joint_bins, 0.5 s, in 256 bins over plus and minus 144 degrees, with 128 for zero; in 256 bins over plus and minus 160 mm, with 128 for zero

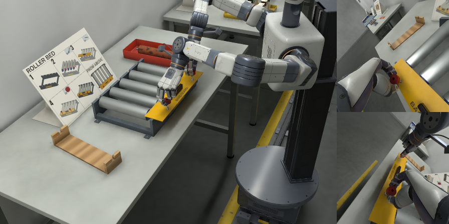R joints 111 34 -96 114 -88 54 -153, 468 10 135, 0 0 -100, 54 84 0, 23, tips 15 29 124, 23 68 125, 7 68 125, -10 43 56, -22 42 51. L joints 119 35 -111 99 77 -94 106, 593 215 136, 0 0 -100, -67 -74 0, 24, tips 15 -28 124, 24 -67 126, 6 -66 125, -10 -43 56, -22 -42 51. Torso joints 571. Base. Camera 626 1477 1032, -2 -80 -60, -100 7 -5

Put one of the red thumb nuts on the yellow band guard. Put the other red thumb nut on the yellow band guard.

127 128 127 129 126 127 129 20 128 128 128 128 128 128 128 128 128 128 128 128 128 128 128 127 128 126 129 127 130 130 22 128 129 128 128 128 128 128 127 128 128 128 128 128 128 128 128 128 128 128
